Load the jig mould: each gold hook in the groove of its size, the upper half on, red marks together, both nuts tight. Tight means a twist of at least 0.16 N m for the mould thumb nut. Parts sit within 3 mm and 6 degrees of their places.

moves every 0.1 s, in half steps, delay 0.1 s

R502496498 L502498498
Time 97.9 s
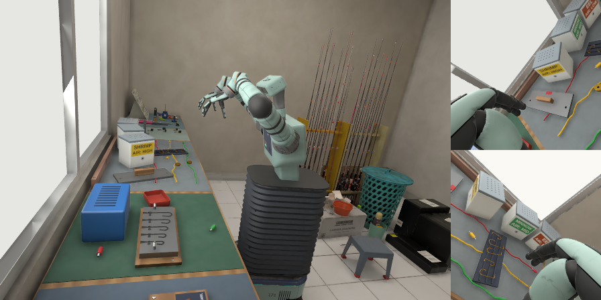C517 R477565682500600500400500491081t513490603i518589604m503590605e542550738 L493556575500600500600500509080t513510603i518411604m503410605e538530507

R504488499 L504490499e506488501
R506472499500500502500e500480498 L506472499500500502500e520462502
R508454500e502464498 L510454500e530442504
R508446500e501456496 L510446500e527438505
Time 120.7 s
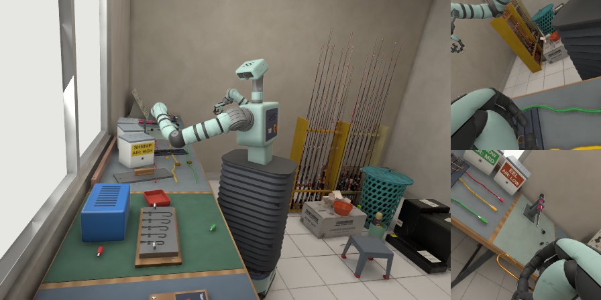C517 R491589774501600500400501500000t515533590i516544592m505538554e578579766 L432614654509599492432501427005t514473590i515448592m506463563e450590589

L490534577498546499500
L490538577497542501500
L493546558499526502500
L497552535501510503500
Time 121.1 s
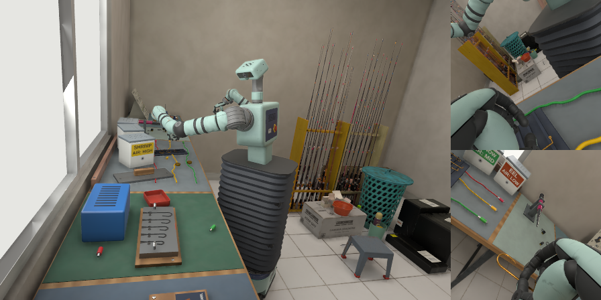C517 R491589775501600500400501500000t515533590i516544592m505538554e578579766 L429623671508599488411501454005t514473590i515448592m506463563e453582616

L499542513501502503500
L501528498
L501512494
hold
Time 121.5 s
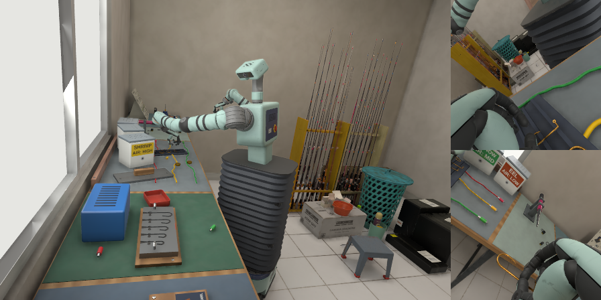C517 R491589774501600500400501500000t515533590i516544592m505538554e578579766 L429632674507599487410501456005t514473590i515448592m506463563e456582622

hold
hold
hold
hold
L502496492
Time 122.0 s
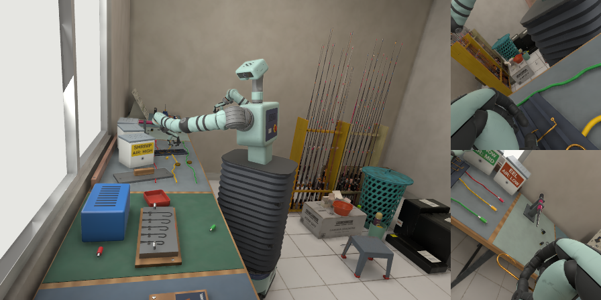C517 R491589775501600500400501500000t515533590i516544592m505538554e578579766 L429632674506599487410500456005t514473590i515448592m506463563e456582622

hold
hold
hold
L508510493
L512524491
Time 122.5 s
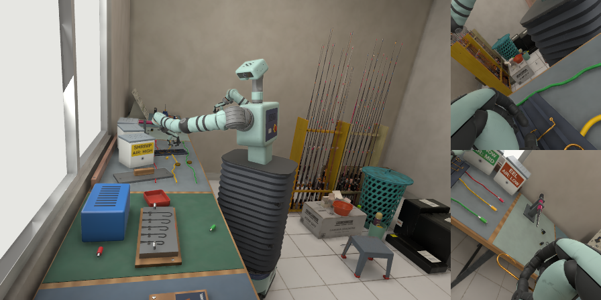C517 R491589775501600500400501500000t515533590i516544592m505538554e578579766 L429632674506599488410500456005t514473590i515448592m506463563e456583621

L511526488500498500500
L508522489
L506518494
L505510496
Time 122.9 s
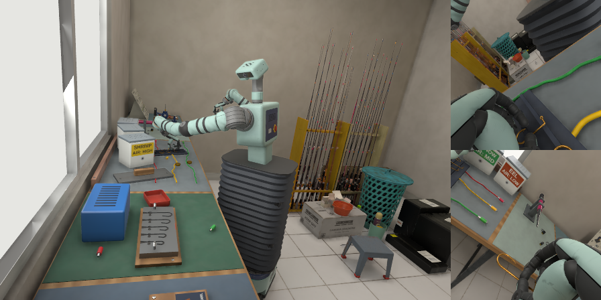C517 R491589774501600500400501500000t515533590i516544592m505538554e578579766 L430638672506599487411500455005t514473590i515448592m506463563e456587620

L504502497
L504498497
hold
L503496495
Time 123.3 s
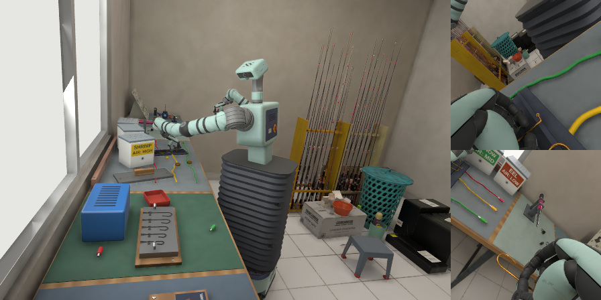C517 R491589775501600500400501500000t515533590i516544592m505538554e578579766 L431640672506599487411500455005t514473590i515448592m506463563e457587620

Lt500498500i500503500
Lt500496500i500505500
hold
Lt500497500i500505500
Lt500497500i500505500
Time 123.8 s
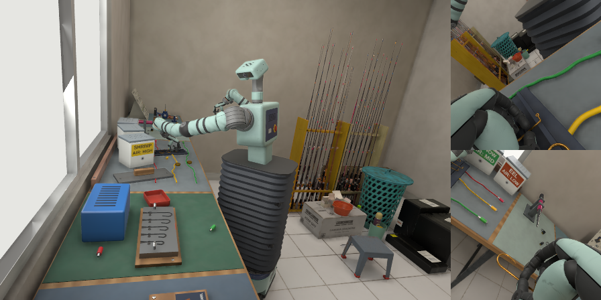C517 R491589775501600500400501500000t515533590i516544592m505538554e578579766 L431640672506599487411500455000t514470590i515452592m506463563e457587620

Li500505500
Lt500497500i500504499
L502492496t500497500
L502486496t500500499i500502499
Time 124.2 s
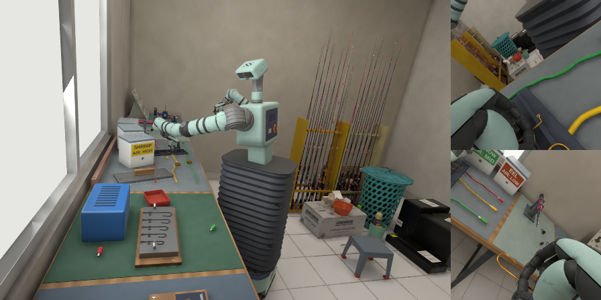C517 R491589775501600500400501500000t515533590i516544592m505538554e578579766 L431640672506599487411500455000t514467590i516457592m506463563e457587620

L503482495t501498498i501504498m500500497
L503480495
L503484495t501496498
Lm500500497
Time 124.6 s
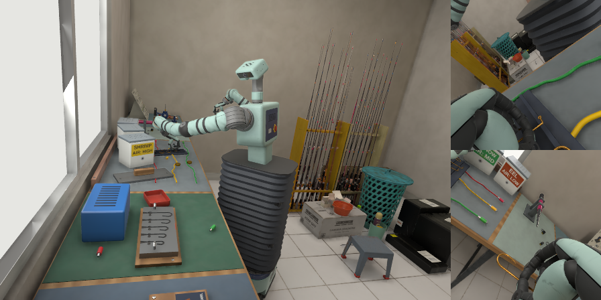C517 R491589775501600500400501500000t515533590i516544592m505538554e578579766 L430637672506599487411500455000t515468590i516458592m506463560e456587618

hold
Lm500500497
L504496497
L504488497m500500497
L502476496
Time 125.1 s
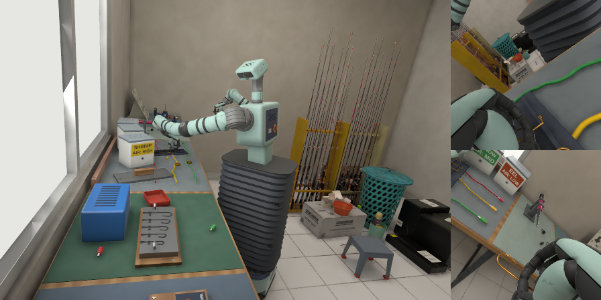C517 R491589775501600500400501500000t515533590i516544592m505538554e578579766 L431636672506599487411500455000t515468590i516458592m506463556e456587618

L502458496
L503438495
L503412479500498500500
L507398458501492498500
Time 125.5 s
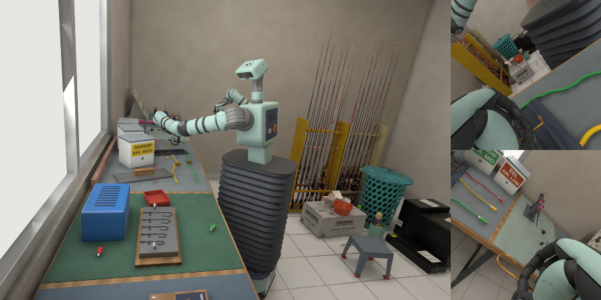C517 R491589775501600500400501500000t515533590i516544592m505538554e578579766 L431625672506599487411500455000t515467590i516458592m506463554e452584613

L509416421499476497500
L514446387496460495500
L516474372495446493500e502534346
L516492372495436493500e524540349
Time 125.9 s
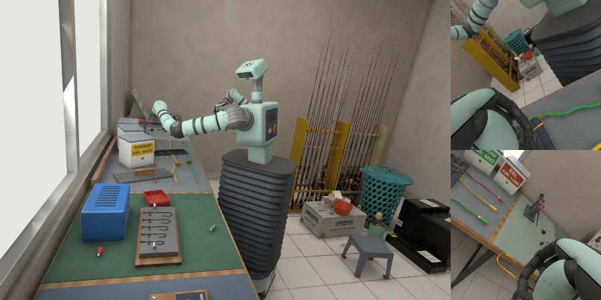C517 R491589774501600500400501500000t515533590i516544592m505538554e578579766 L433610653509599488423499436000t515467590i516458592m506463554e448587583

L515498376494430490500e542532349
L515498376495428488500e557520354
L514498375497428489500e571510359
L513498377496428491500e584502368
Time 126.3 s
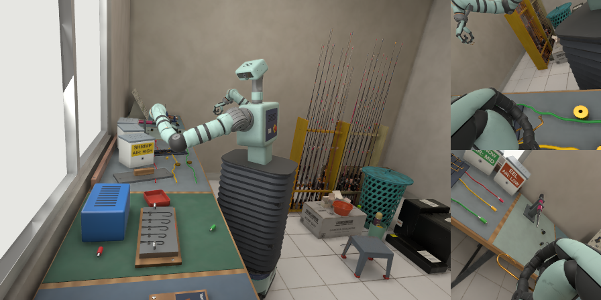C517 R491589774500600500400500500000t515533590i516544592m505538554e578579766 L436610626521598493466501406000t515467590i516458592m506463554e461592550

L513500377499428490500e597496377
L514500375500428491500e609492389
L515500376500428491500e615494406
L515498376500430491500e621498425
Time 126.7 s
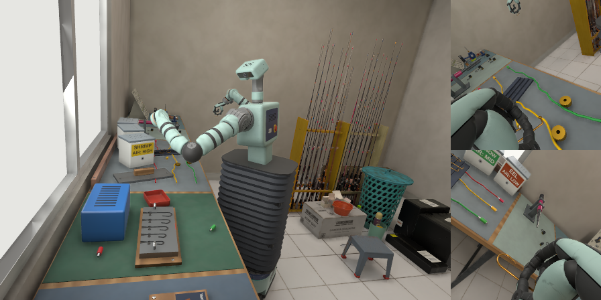C517 R491589774501600500400501500000t515533590i516544592m505538554e577580766 L440610600528596507520501402000t515467590i516458592m506463554e485592526

L515498376503430490500e625504443
L515498376502428492500e622508460
L516500374504428493500
L516500374506428494500
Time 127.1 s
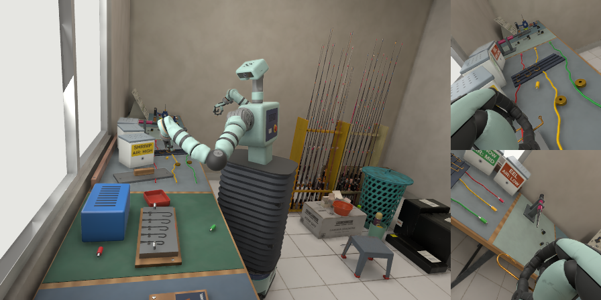C517 R491589774501600500400501500000t515533590i516544592m505538554e577580766 L443610574525594524568501426000t515468590i516458592m506463554e512594516

L517500373505428496500
L519498374505428496500e595510506
L520498376506426497500e584512514
L520500376506426497500e575510516
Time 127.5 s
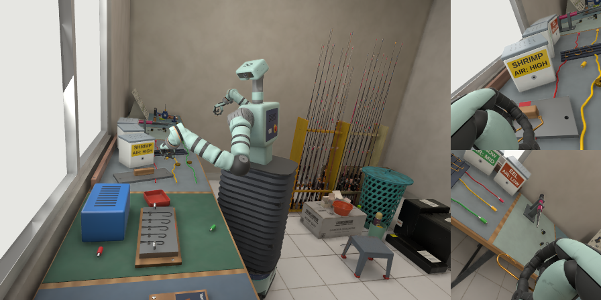C517 R491589774501600500400501500000t515533590i516544592m505538554e577579766 L446609547511591540596501472000t515468590i516458592m506463554e534596517

L521500375505428498500
L521500375506428501500
L521500375506426501500e544510520
L522500377505426503500
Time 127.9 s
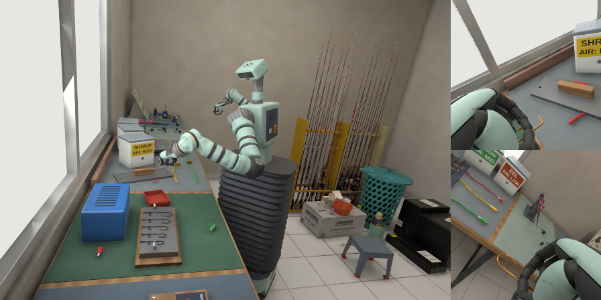C517 R491589774501600500400501500000t515533590i516544592m505538554e577579766 L449610521488588545597500526000t515467590i516458592m506463554e546597521

L522502377506426506500
L523502378506426506500e516512513
L522500380504426505500e503514511
L522500380503426506500e494512506
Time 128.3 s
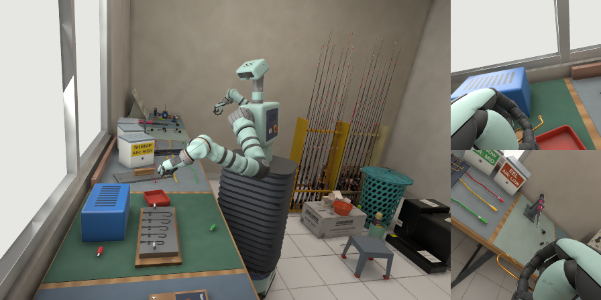C517 R491589774501600500400501500000t515533590i516544592m505538554e577580766 L453610495462585536569499573000t515467590i516458592m506463554e549599523

L522500380501426507500e485514503
L521500379501426507500e470516500
L520500381501426507500
L521500379499428506500
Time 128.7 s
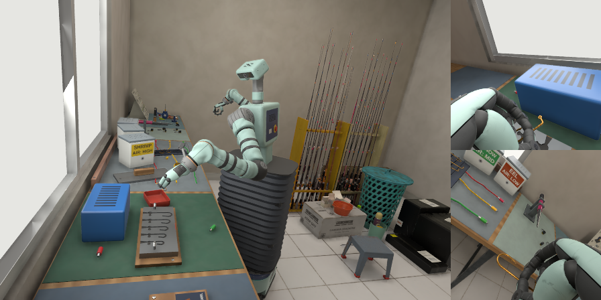C517 R491589774501600500400501500000t515533590i516544592m505538554e577579766 L456610468444582513522499598000t515467590i516458592m506463554e543601523

L521500375497436505500
L520504372497448505500
L518524380498466504500
L517546398497482501500
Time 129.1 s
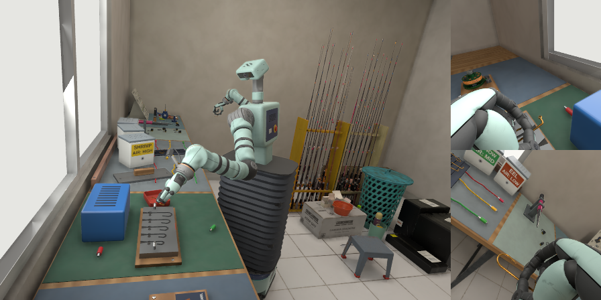C517 R491589774501600500400501500000t515533590i516544592m505538554e577580766 L459611441440579489480499598000t515467590i516458592m506463554e530598518

L515564435
L511570472
L508556490
L504536497
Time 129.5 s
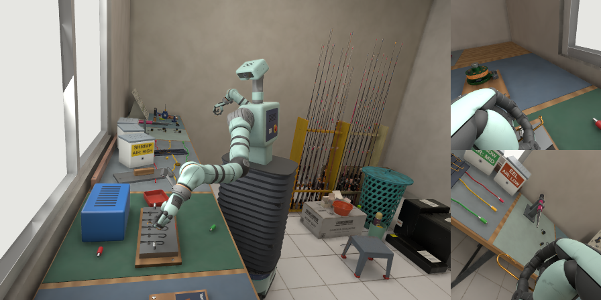C517 R491589774501600500400501500000t515533590i516544592m505538554e577580766 L461624429441579485475500597000t515467590i516458592m506463554e525598518

L504516500
hold
hold
hold
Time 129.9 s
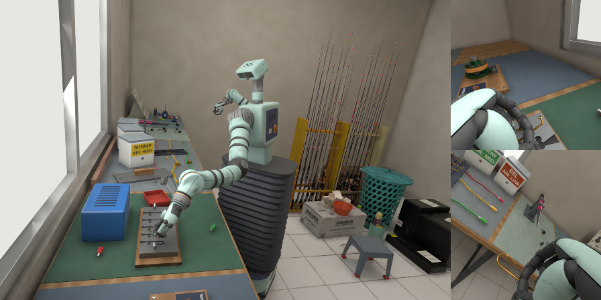C517 R491589774501600501400501500000t515533590i516544592m505538554e577580766 L461628429441579485475500597000t515467590i516458592m506463554e525599518

hold
hold
L501498503
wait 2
L502496501
hold
L504498500
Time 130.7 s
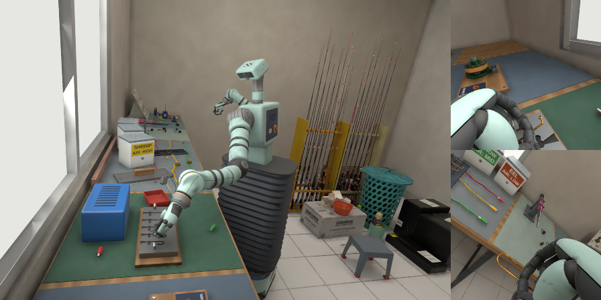C517 R491589774501600500400501500000t515533590i516544592m505538554e577580766 L461628429441579485475500597000t515467590i516458592m506463554e525599518

L512504502500496500500
L518510505500494500500
L511514504
L504514500
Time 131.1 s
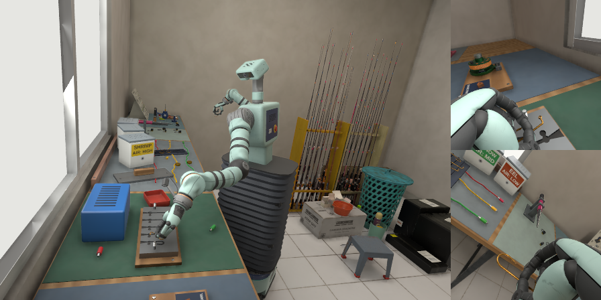C517 R491589774501600500400501500000t515533590i516544592m505538554e577580766 L463630430441579483472500596000t515467590i516458592m506463554e526601520

L503516499
L500514500
L498510499
L500508500
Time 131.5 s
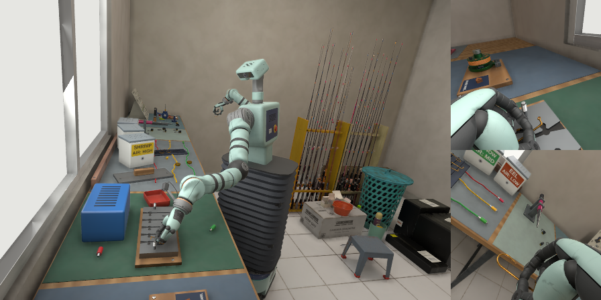C517 R491589774501600500400501500000t515533590i516544592m505538554e577580766 L463634430441579483472500596000t515467590i516458592m506463554e525602520

hold
L503500499
hold
hold
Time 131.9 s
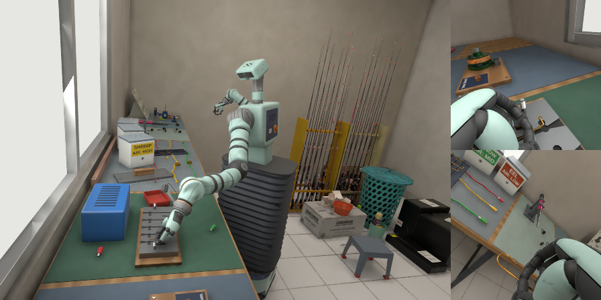C517 R491589774501600500400501500000t515533590i516544592m505538554e577580766 L463635429441579483472500596000t515467590i516458592m506463554e525602520

Lt501496498i500502499m500499500
Lt500498499i500501499m500499500
Lt500501500i500499500m500501500
Lm500501500
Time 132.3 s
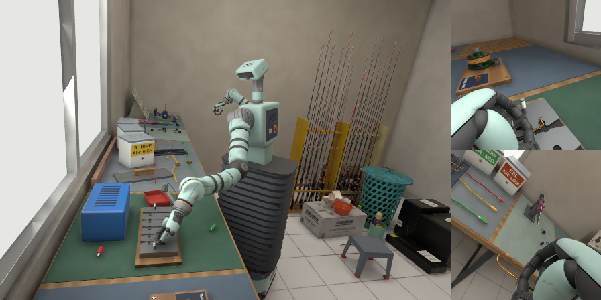C517 R491589774501600500400501500000t515533590i516544592m505538554e577580766 L463635429441579483472500596000t515467590i516457592m506463554e525602520

Lt500503500i500498500
Lt500504500i499494500m500500503
Lt500502500i499494500m500500505
Lm500500505
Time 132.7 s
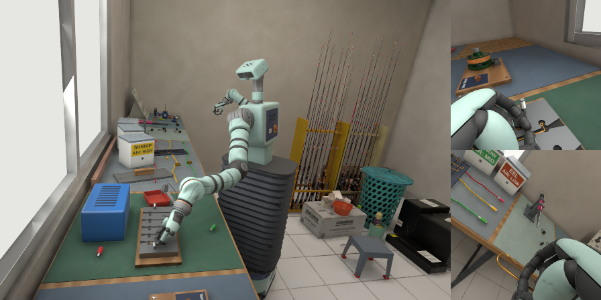C517 R491589774501600500400501500000t515533590i516544592m505538554e577580766 L463635429441579483472500596000t515471590i516452592m506464557e525602520

Lm500500505
hold
hold
L502482501t500503500i500498500
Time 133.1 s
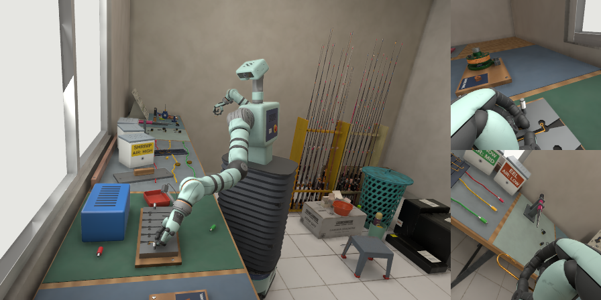C517 R491589774501600500400501500000t515533590i516544592m505538554e577580766 L463635429441579483472500596001t515471590i515450592m506464562e525602520

L502466501
L502442501
L498424508
L488420539502510496500
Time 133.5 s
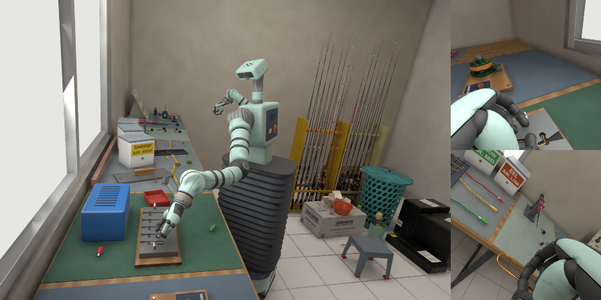C517 R491589774501600501400501500000t515533590i516544592m505538554e577580766 L463624430441579483472500596004t515473590i515449592m506464562e527600519

L477428574502522492500
L469452602503532486500e537500504
L463478617503542481500
L460492622502546480500
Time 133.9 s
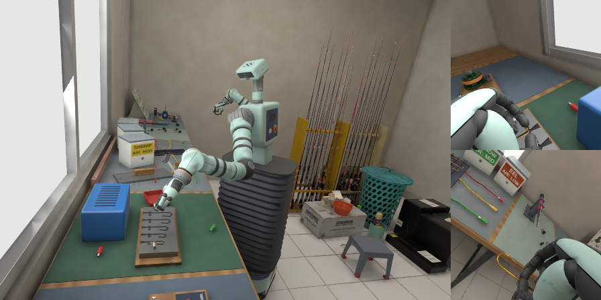C517 R491589774501600501400501500000t515533590i516544592m505538554e577579766 L456614451448585496494501600005t515474590i515448592m506464562e534600520

L461494625500548479500
L461494625500548479500
L459494626499546481500
L459494626497546480500
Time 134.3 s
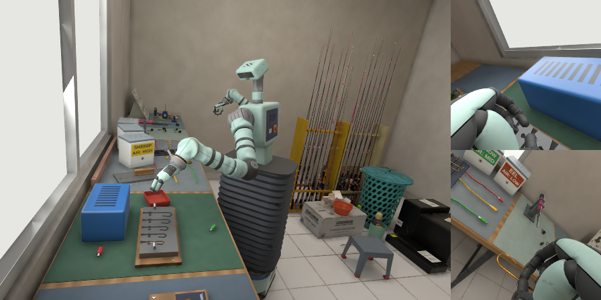C517 R491589774501600501400501500000t515533590i516544592m505538554e577579766 L447613479462592510529501596005t515474590i515448592m506464562e537600520

L460494626494546481500
L459492628492548482500
L459492626492548482500
L460492626491546484500
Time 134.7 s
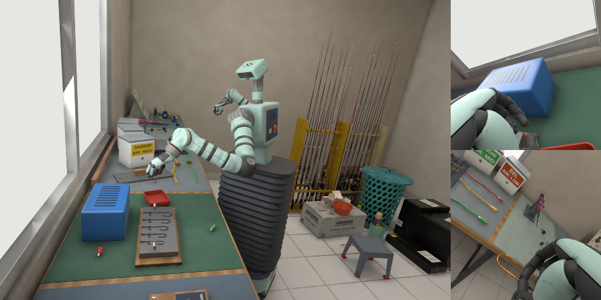C517 R491589774501600501400501500000t515533590i516544592m505538554e577579766 L439612507481597513560501580005t515474590i515448592m506464562e532595516

L461492629490546485500
L465490631487546486500
L467488630486546488500e422466489
L472484631487542491500e412460495
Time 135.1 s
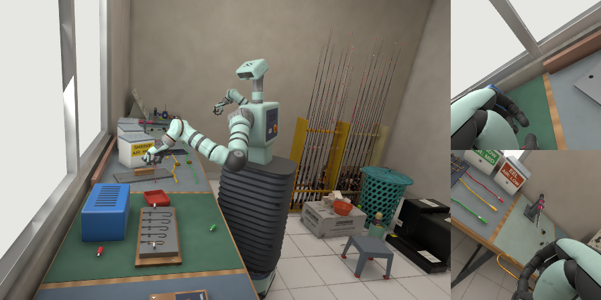C517 R491589774501600501400501500000t515533590i516544592m505538554e577579766 L431611535495600506583501556005t515474590i515448592m506464562e517588513

L474482631489536492500e401446498
L477480633494524494500e388434509
L481478631499512497500
L486478622
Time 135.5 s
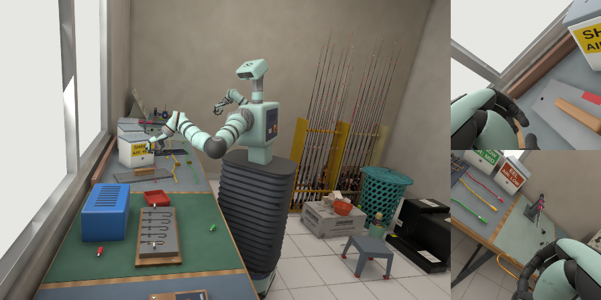C517 R491589774501600501400501500000t515533590i516544592m505538554e577579766 L426607564500600499592501539005t515474590i515448592m506464562e494573514

L490478611e394420547
L491474604e401472560
L491472609503498499500e399520577
L492472619
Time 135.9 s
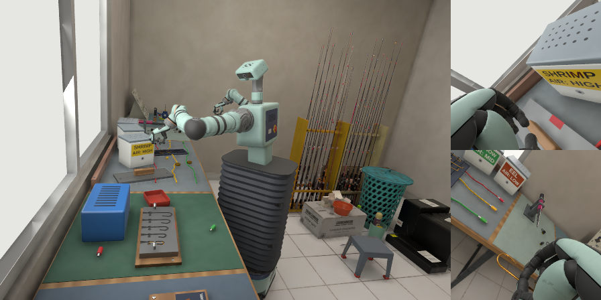C517 R491588774501600501400501500000t515533590i516544592m505538554e577579766 L423602588500600499592500540005t515474590i515448592m506464562e471565527

L492472628502502501500
L488474630e408480614
L485482631e421458619
L479498625e438462617
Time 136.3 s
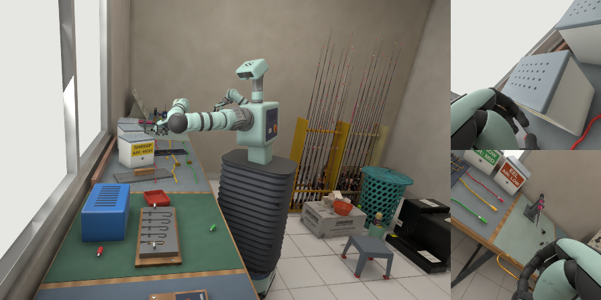C517 R491589774501600501400501500000t515533590i516544592m505538554e577579766 L420599617500600499592500539005t515474590i515448592m506464562e451561552

L470520618e455494612
L461544609
L455564599
L454580584
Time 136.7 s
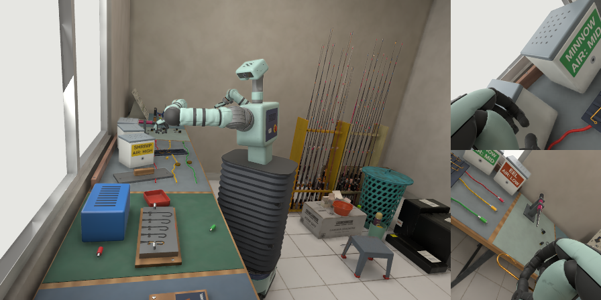C517 R491589775501600500400501500000t515533590i516544592m505538554e578579766 L412608642500600499592500539005t515474590i515448592m506464562e443566577

L460588569e511584576
L473590549
L488584523
L496568503
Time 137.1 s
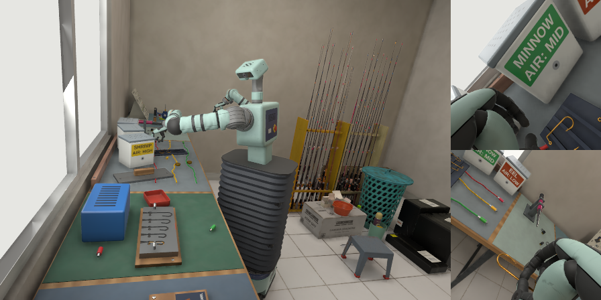C517 R491589775501600500400501500000t515533590i516544592m505538554e578579766 L406627654500600499592500539005t515474590i515448592m506464562e446580590

L498548495
L500528496
hold
hold
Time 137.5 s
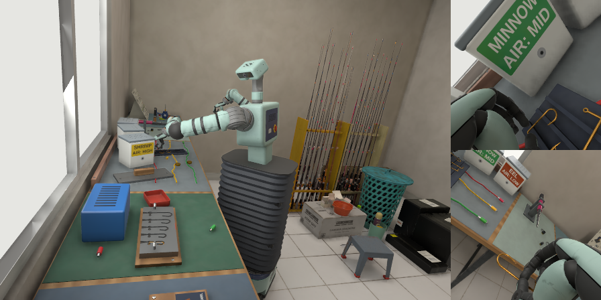C517 R491589774501600500400501500000t515533590i516544592m505538554e578579766 L405634653500600500592500539005t515474590i515448592m506464562e447584590

hold
L500498496
L496502495
L484510496
L480516496
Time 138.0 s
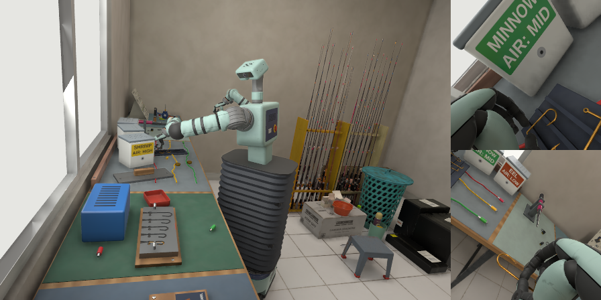C517 R491589775501600500400501500000t515533590i516544592m505538554e578579766 L404635653500600500592500539005t515474590i515448592m506464562e447584590

L480516496
L486514497
L495512497
L499508497
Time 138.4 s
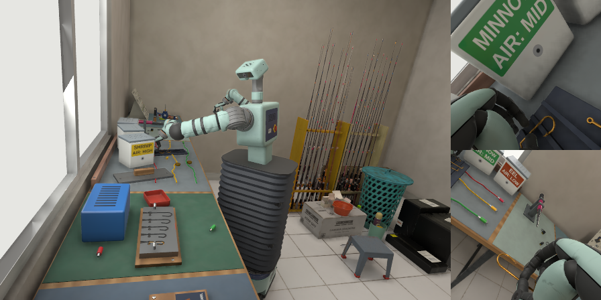C517 R491589775501600500400501500000t515533590i516544592m505538554e578579766 L400639653500600500592500539005t515474590i515448592m506464562e448586592

hold
hold
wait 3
L500496496
hold
